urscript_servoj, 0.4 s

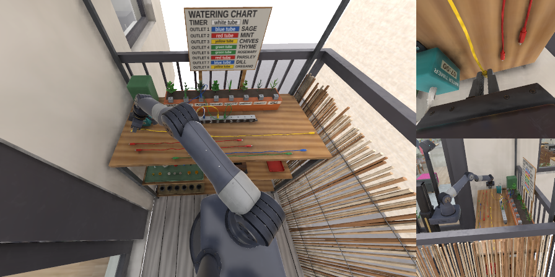R joints -41 72 32 31 58 115, 546 553 74, -4 54 -84, -100 -6 1, 12. Torso joints 530. Base. Camera 14 151 697, 58 -3 -81, -4 -100 0
servoj([-0.7174, 1.2640, 0.5588, 0.5379, 1.0147, 2.0149])
rq_move(228)
set_torso([0.530])
set_base([0.000, 0.000, 0.0000])

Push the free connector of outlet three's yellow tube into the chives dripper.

servoj([-0.6524, 1.1773, 0.5278, 0.3895, 1.2603, 1.9637])
rq_move(255)
set_base([0.000, 0.000, 0.0003])
